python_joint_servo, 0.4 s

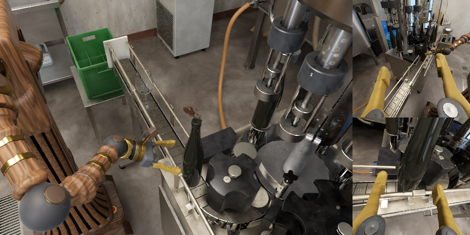R joints 39 75 100 121 -15 61 106, 471 -406 174, 84 -25 -47, -29 -96 0, 100. L joints 157 89 40 140 122 26 -7, 380 175 517, 48 -84 -25, -81 -53 23, 100. Torso joints 636. Camera 247 -857 943, 30 59 -75, 90 -44 1
right.servo_j([0.686, 1.313, 1.750, 2.107, -0.258, 1.057, 1.850])
right.gripper.move(0.100)
left.servo_j([2.734, 1.559, 0.698, 2.443, 2.137, 0.449, -0.118])
left.gripper.move(0.100)
torso.move(0.636)

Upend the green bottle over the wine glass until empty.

right.servo_j([0.743, 1.175, 1.748, 1.827, -0.234, 0.907, 1.833])
left.servo_j([2.734, 1.560, 0.698, 2.443, 2.134, 0.451, -0.115])
